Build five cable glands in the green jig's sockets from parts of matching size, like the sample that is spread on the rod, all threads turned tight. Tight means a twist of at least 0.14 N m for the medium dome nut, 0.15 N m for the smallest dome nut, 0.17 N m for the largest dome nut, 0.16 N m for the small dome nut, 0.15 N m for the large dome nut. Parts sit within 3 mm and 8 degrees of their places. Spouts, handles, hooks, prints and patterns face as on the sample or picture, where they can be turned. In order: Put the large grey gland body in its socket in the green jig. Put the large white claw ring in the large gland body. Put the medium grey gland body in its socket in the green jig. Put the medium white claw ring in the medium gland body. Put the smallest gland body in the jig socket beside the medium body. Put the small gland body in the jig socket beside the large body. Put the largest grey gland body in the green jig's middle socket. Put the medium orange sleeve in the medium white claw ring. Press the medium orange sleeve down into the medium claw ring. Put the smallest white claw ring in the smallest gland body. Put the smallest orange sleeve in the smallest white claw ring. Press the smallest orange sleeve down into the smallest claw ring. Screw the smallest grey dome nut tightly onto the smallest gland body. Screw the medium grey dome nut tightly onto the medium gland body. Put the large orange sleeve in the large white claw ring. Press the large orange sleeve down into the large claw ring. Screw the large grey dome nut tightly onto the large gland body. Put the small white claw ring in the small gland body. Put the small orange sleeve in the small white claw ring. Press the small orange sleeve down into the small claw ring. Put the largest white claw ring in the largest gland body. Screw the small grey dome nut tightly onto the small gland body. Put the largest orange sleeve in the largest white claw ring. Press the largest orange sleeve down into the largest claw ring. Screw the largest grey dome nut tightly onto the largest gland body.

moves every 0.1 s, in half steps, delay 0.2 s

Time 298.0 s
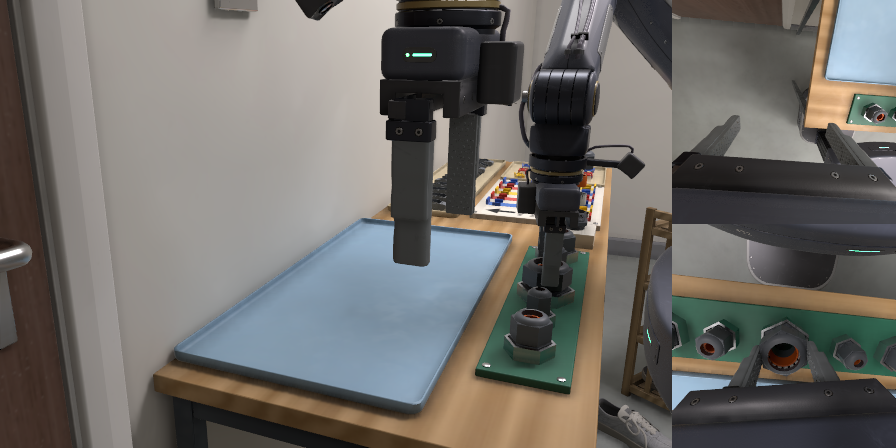C516 R570576446500600500479500402054e599470501 L517531351500600500541500591110e593451343

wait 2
R502500500500546500500
R502500500500590500500e507484481
R502500500500606500500
R502500502500608500500
R502500500500606500500
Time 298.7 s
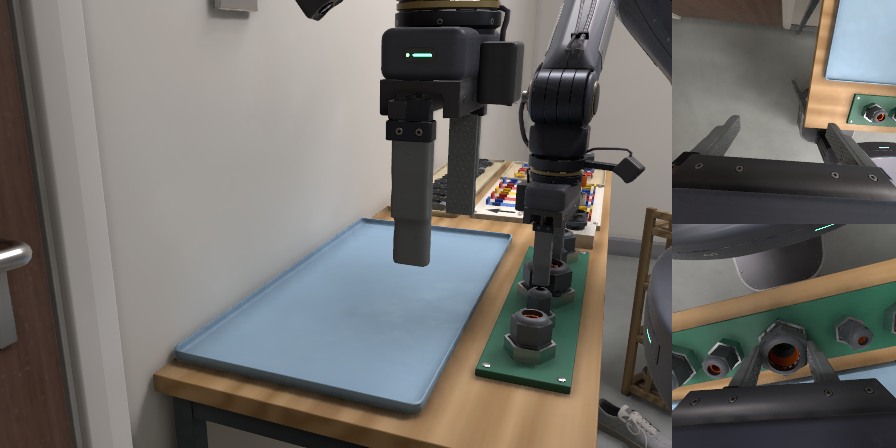C516 R570576446501600500432500427054e600467497 L517531351500600500541500591110e593451343

R502500500500606500500
R502500500500608500500
R502500500500608500500
R502500500500606500500
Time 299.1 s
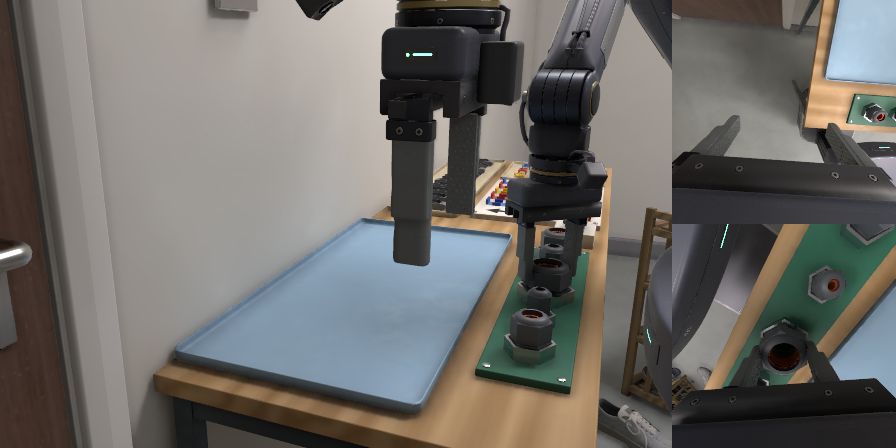C516 R570576446500600500400500508054e603462491 L517531351500600500541500591110e593451343

R502500500500606500500
R502500500500606500500
R502500500500608500500
R502500500500608500500
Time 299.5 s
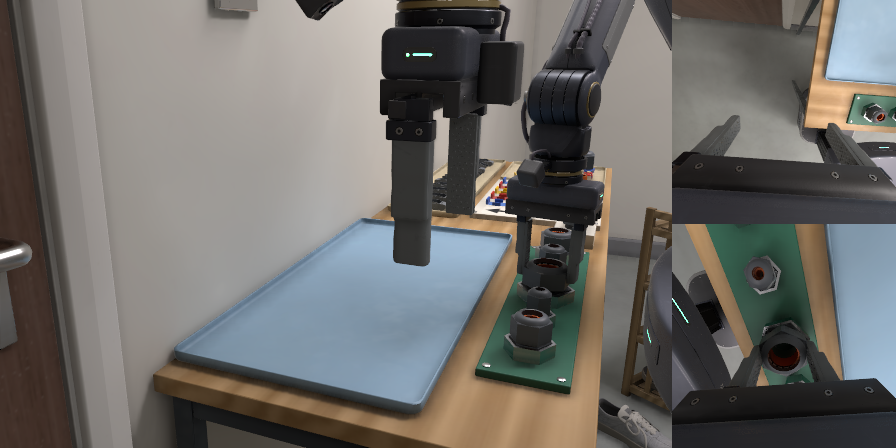C516 R570576446500600500429500570054e605458484 L517531351500600500541500591110e593451343

R502500500500608500500
R502500500500606500500
R502500502500604500500
R502500502500608500500e505492471
